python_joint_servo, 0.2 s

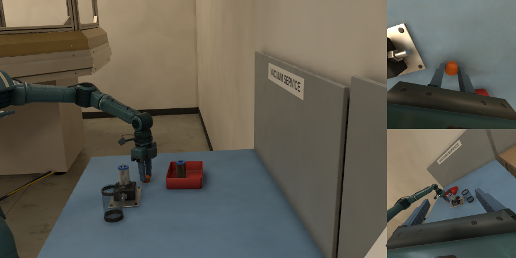R joints 11 17 -11 141 -124 62 11, 399 -40 284, 56 83 -8, 74 -54 -40, 110. L joints 72 64 -86 70 87 -76 14, 486 490 24, 0 0 -100, -14 99 0, 32. Torso joints 397. Base. Camera 1398 -575 596, -52 81 -27, 84 54 -3
right.servo_j([0.194, 0.289, -0.195, 2.468, -2.170, 1.076, 0.188])
right.gripper.move(0.110)
left.servo_j([1.260, 1.121, -1.506, 1.218, 1.521, -1.327, 0.239])
left.gripper.move(0.032)
torso.move(0.397)
base.move(0.000, 0.000, 0.000)

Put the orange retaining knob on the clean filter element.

left.gripper.move(0.019)
